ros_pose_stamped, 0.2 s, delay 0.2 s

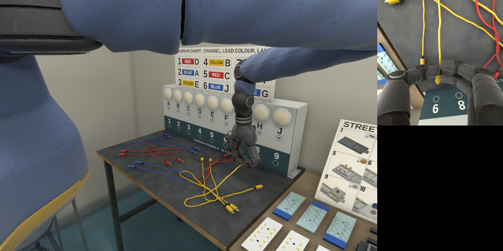R 649 -456 81, 8 -9 -99, 72 69 0, 1, tips 0 -12 158, 15 10 159, -15 12 160. Base. Camera -148 -495 511, 89 30 -33, 32 -95 -1
pose: {position: {x: 0.6486, y: -0.4560, z: 0.0809}, orientation: {x: 0.391, y: 0.918, z: -0.026, w: 0.055}}
gripper: {position: 0.0007}
thumb: {thumb_x: 0.0000, thumb_y: -0.0121, thumb_z: 0.1578}
index: {index_x: 0.0152, index_y: 0.0097, index_z: 0.1586}
middle: {middle_x: -0.0152, middle_y: 0.0124, middle_z: 0.1597}
base: {forward: 0.0000, left: 0.0000, turn_left: 0.000}

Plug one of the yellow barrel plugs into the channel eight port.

pose: {position: {x: 0.7181, y: -0.4583, z: 0.0655}, orientation: {x: 0.191, y: 0.980, z: -0.018, w: 0.058}}
gripper: {position: 0.0000}
thumb: {thumb_x: 0.0000, thumb_y: -0.0020, thumb_z: 0.1522}
index: {index_x: 0.0152, index_y: 0.0030, index_z: 0.1556}
middle: {middle_x: -0.0152, middle_y: 0.0022, middle_z: 0.1552}
